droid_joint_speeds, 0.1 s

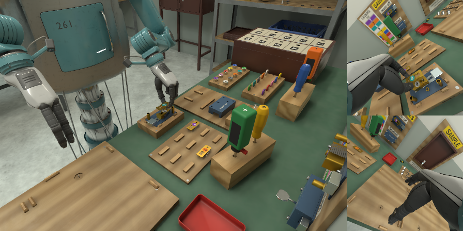R joints 29 36 -27 135 25 -104 43, 423 -209 1005, 0 0 -100, 100 0 0, 96, tips 15 -12 123, 21 106 124, 4 106 125. L joints 13 27 -43 128 -7 -91 60, 390 142 887, 6 -5 -100, -98 -18 -5, 8, tips 15 -29 124, 17 -59 126, 7 -44 63. Torso joints 364. Base. Camera 884 -252 1317, -60 51 -61, 67 75 -3

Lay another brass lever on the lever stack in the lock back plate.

[0.00, 0.00, 0.00, 0.01, 0.00, 0.00, 0.00, 0.00, 0.000, 0.000, 0.000, 0.000, 0.000, 0.000, 0.000, 0.000, 0.000, -0.08, 0.03, -0.03, -0.04, -0.06, 0.10, 0.04, 1.00, 0.000, 0.000, 0.000, 0.000, 0.000, 0.000, 0.000, 0.000, 0.000, 0.000, 0.000, 0.000, 0.00]
